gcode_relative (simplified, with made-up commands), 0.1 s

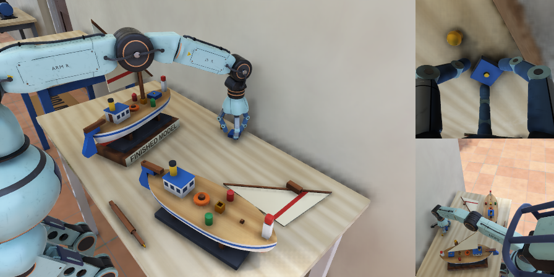R 652 -194 19, -1 0 -100, 39 -92 -1, 49, tips 0 -33 146, 28 16 145, -28 16 145. Base. Camera -15 -824 614, 53 63 -57, 76 -65 -1

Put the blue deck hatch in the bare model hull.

G91 G1 X0.0 Y-0.1 Z-1.1 A0.0 B0.0 C0.0 S56.0
M100 (thumb) 0.0 -1.6 0.4
M100 (index) 1.4 0.9 0.6
M100 (middle) -1.5 0.7 0.7
